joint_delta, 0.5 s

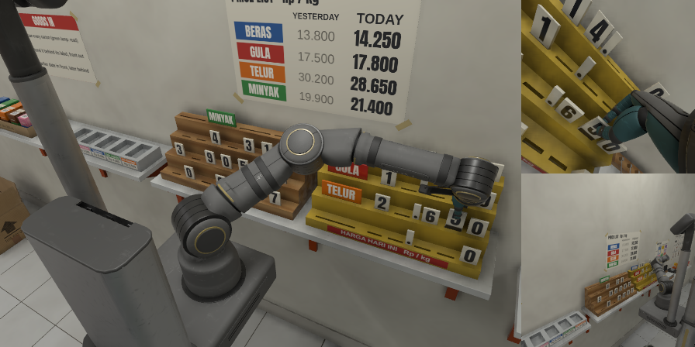R joints 32 61 -65 63 95 80 -89, 413 -452 981, 7 0 -100, 100 -6 7, 0, tips 13 30 104, 14 45 106, 6 36 60. Torso joints 542. Base. Camera -345 -439 1585, 68 46 -57, 51 -86 -9

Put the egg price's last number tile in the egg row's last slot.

R497505508514503489486500t501502500i500498499m500500500
